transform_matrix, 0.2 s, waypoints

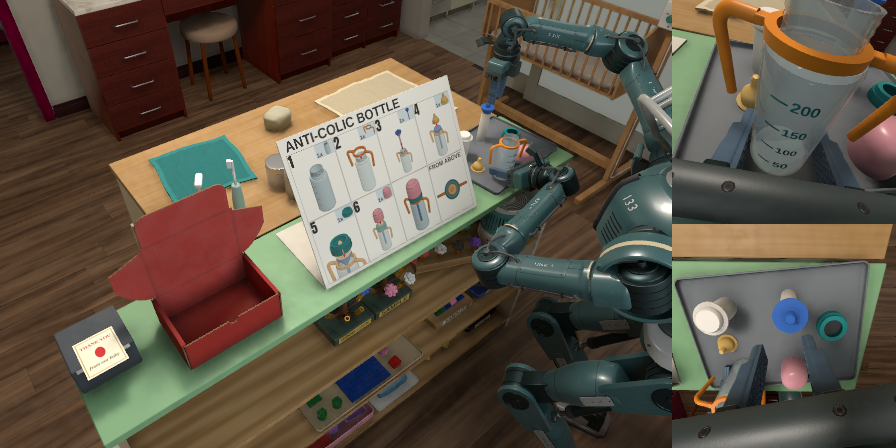R 525 -287 165, 0 1 -100, -12 -99 -1, 35. L 435 -166 28, 83 -41 -39, -44 -90 1, 52. Base. Camera 210 1079 928, 38 -62 -69, -85 -53 0
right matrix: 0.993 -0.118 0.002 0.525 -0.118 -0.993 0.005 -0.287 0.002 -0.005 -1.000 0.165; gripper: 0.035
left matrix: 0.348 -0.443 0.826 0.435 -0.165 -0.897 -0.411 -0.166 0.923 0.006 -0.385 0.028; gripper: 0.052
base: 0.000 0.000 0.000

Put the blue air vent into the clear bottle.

right matrix: 0.982 -0.187 0.007 0.538 -0.187 -0.982 -0.003 -0.300 0.007 0.001 -1.000 0.162
left matrix: 0.353 -0.443 0.824 0.435 -0.166 -0.897 -0.411 -0.166 0.921 0.008 -0.390 0.027; gripper: 0.042
